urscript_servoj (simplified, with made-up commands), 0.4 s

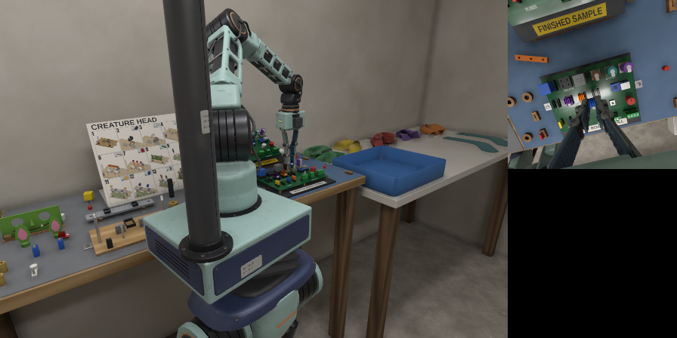R joints 38 49 -41 85 34 60 -77, 276 -507 91, -1 1 -100, -17 -99 -1, 14. Torso joints 394. Base. Camera -460 376 448, 69 -65 -33, -69 -72 -3
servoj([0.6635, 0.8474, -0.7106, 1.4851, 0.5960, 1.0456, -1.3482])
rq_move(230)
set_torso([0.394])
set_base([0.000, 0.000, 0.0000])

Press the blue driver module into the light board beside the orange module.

servoj([0.6890, 0.8908, -0.6832, 1.4742, 0.6184, 0.9954, -1.3629])
rq_move(255)
